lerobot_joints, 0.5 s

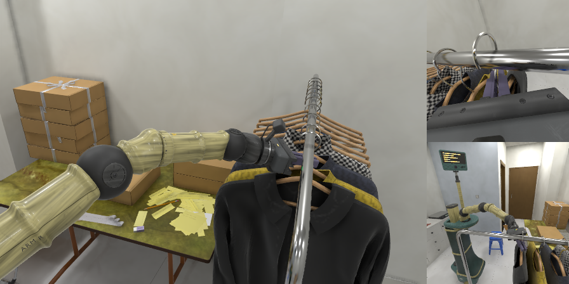R joints 22 66 -20 39 -65 30 -88, 752 -515 1309, 40 -88 -24, -91 -41 -1, 5. Torso joints 862. Camera 0 -475 1696, 86 26 -43, 31 -95 3
{"j1.pos": 21.7, "j2.pos": 65.7, "j3.pos": -20.5, "j4.pos": 39.4, "j5.pos": -65.3, "j6.pos": 29.8, "j7.pos": -87.9, "grip.pos": 4, "t1.pos": 861.9}

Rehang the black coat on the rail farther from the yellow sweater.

{"j1.pos": 16.6, "j2.pos": 60.0, "j3.pos": -30.6, "j4.pos": 55.3, "j5.pos": -72.8, "j6.pos": 22.3, "j7.pos": -72.4, "grip.pos": 0, "t1.pos": 862.5}
